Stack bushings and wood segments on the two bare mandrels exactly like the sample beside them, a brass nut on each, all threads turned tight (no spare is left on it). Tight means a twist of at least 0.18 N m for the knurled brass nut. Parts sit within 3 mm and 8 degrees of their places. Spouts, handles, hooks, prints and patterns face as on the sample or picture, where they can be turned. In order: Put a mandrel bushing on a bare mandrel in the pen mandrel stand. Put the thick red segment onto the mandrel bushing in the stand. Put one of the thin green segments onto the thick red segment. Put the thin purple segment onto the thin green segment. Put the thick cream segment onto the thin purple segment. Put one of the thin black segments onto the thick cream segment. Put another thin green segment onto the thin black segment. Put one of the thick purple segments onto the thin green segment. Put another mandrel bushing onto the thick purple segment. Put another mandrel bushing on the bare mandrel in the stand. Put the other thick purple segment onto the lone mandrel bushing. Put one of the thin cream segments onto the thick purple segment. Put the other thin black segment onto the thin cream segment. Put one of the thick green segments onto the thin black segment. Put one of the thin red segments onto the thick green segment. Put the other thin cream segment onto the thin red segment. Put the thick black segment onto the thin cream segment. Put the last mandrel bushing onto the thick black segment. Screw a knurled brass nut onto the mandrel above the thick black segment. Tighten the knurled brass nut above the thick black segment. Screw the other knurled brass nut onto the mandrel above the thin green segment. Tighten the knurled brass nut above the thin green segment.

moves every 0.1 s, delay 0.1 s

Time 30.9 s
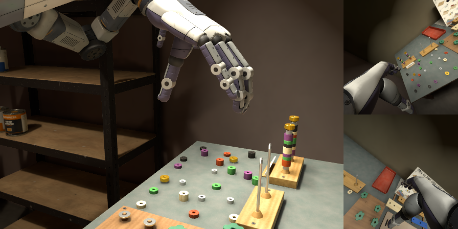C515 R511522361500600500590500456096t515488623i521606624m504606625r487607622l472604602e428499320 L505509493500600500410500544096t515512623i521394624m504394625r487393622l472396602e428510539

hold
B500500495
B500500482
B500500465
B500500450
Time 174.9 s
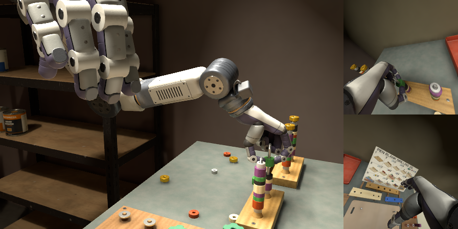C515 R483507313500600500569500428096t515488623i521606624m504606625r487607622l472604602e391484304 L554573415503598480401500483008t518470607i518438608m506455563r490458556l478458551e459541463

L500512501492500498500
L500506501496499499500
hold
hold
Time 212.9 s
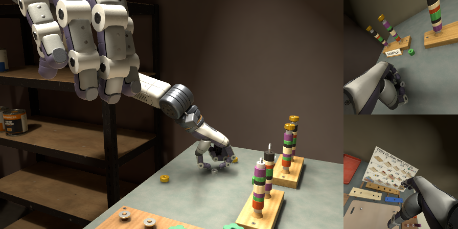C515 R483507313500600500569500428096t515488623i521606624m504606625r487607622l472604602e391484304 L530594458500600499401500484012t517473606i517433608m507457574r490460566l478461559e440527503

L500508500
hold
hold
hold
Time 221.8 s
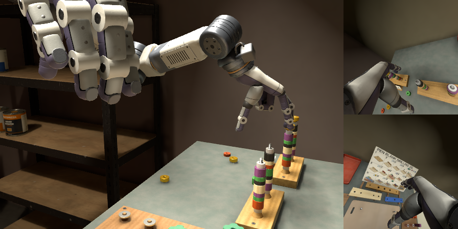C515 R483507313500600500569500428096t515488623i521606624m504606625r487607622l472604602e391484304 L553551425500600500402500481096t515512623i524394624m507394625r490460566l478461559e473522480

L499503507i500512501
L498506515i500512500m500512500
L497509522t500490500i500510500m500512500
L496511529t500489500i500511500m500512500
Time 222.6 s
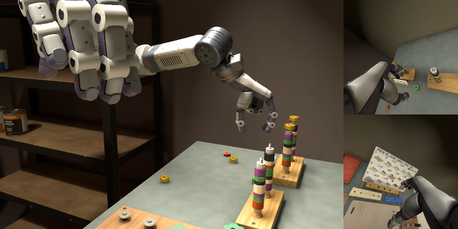C515 R483507313500600500569500428096t515488623i521606624m504606625r487607622l472604602e391484304 L551558442500600500402500481044t515482625i524423626m507423625r490460566l478461559e465521491

L495518536t500500499i500502500m500501500
L495519535t500499499i500503499m500502499
L496521535t500493499i500507499m500506499r500500498l501500499
L496522534t500499500i500501500m500501500r500499500l501500500
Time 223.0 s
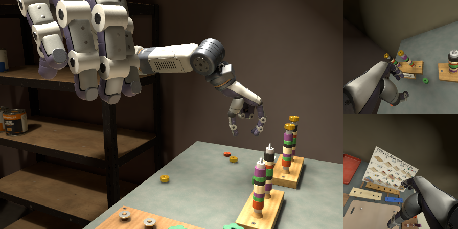C515 R483507313500600500569500428096t515488623i521606624m504606625r487607622l472604602e391484304 L549565456500600500402500481038t515480624i524428625m507427625r490460566l478461559e457520499

L496524533t500497500i500501500m500501500r500500499
L496526531t500501500i500499500r500500501
L497527529t500496500i500503500m500503500r500500499l500500499
L497527526t501492498i500504499m500504499r500500497l500500497
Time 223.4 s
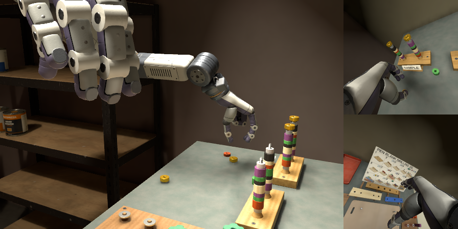C515 R483507313500600500569500428096t515488623i521606624m504606625r487607622l472604602e391484304 L548575469500600500402500481033t515477624i524429625m507428625r490460566l479461559e450521503

L497525521t500500501i500500501m500500501r500500499l500500499
L498521515i500499500m500499500r500500502l500500501
L499515509t500505501r500500502
L499508504t500502500r500500502
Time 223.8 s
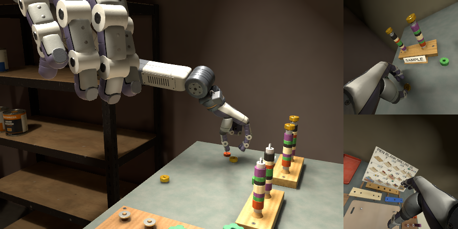C515 R483507313500600500569500428096t515488623i521606624m504606625r487607622l472604602e391484304 L547584476500600500402500481031t515476625i524430625m507430625r490460565l479461559e446523504

L500504501l500500501
hold
L500500500
hold
L500501500
L500507500
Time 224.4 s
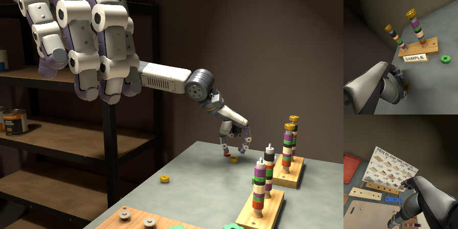C515 R483507313500600500569500428096t515488623i521606624m504606625r487607622l472604602e391484304 L547585477500600500402500481032t515477624i524430625m507429625r490460566l479461560e446524503

L499512500
L499513500
L500512500e502501498
L500510500
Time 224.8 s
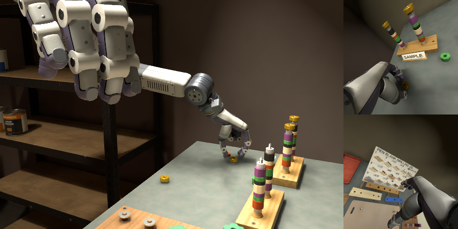C515 R483507313500600500569500428096t515488623i521606624m504606625r487607622l472604602e391484304 L546589477500600500402500481032t515477624i524430625m507429625r490460566l479461560e446525502

L501507500
hold
L500501500
hold
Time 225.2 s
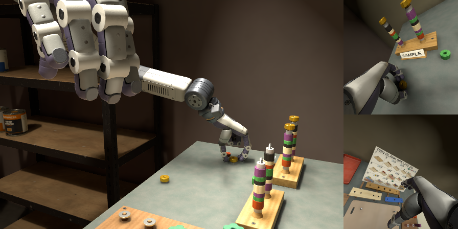C515 R483507313500600500569500428096t515488623i521606624m504606625r487607622l472604602e391484304 L547592477500600500402500481032t515477624i524430625m507429625r490460566l479461560e446525502

Lt500495500i500504500m500504500
hold
Lt500495500i500504500m500504500
Lt500495500i500504500m500504500
Lt500496500i500504500m500504500
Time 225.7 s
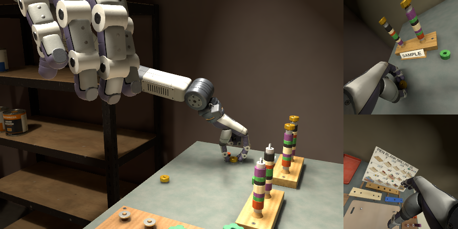C515 R483507313500600500569500428096t515488623i521606624m504606625r487607622l472604602e391484304 L546592477500600500402500481024t515472624i524434625m507433625r490460566l479461560e446525502

Lt500501500i500504500m500504500
Lt500499499i499500500m499500500
Lt500494498i499501499m500501499r500500499l500500499
Lt501488497i499503499m500502499r500500497l501500497
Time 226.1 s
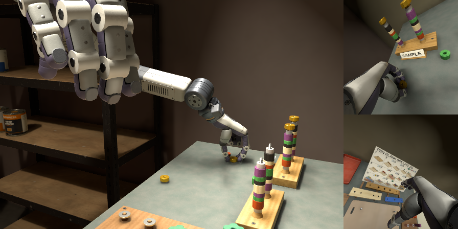C515 R483507313500600500569500428096t515488623i521606624m504606625r487607622l472604602e391484304 L546592477500600500402500481021t515472625i524437625m506436625r490460566l479461560e446525502

Lm500504499
Li500505499r500500497
Lt500492498m500505498r500500497l501500497
Lr500500497
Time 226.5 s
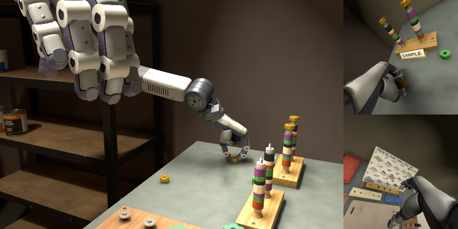C515 R483507313500600500569500428096t515488623i521606624m504606625r487607622l472604602e391484304 L546592477500600500402500481018t515469624i524435625m506436625r490460563l479461557e446525502

Lr500500497
Lr500500497l500500498
hold
L500497500
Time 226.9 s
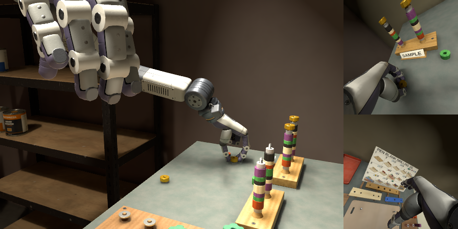C515 R483507313500600500569500428096t515488623i521606624m504606625r487607622l472604602e391484304 L546592477500600500402500481018t515469624i524436625m507436625r491460560l479461554e446525502

L499494499r500499498l500499498
L498486495
L497479489
L496472478r499499499l500499499
